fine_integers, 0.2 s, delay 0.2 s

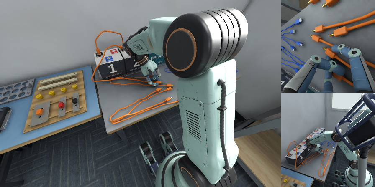R 411 -88 23, -44 -47 -77, 52 56 -64, 30, tips 0 29 102, 18 9 146, -18 11 147. Base. Camera 87 180 448, 54 -24 -81, -41 -91 0
41122,-8776,2262,-10035,-25505,9244,3030,0,2866,10210,1763,873,14579,-1818,1074,14662,0,0,0

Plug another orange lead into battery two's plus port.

41083,-8868,2662,-10030,-25510,9279,3153,0,2855,10216,1810,1127,14613,-1817,1080,14656,-12,-16,-1
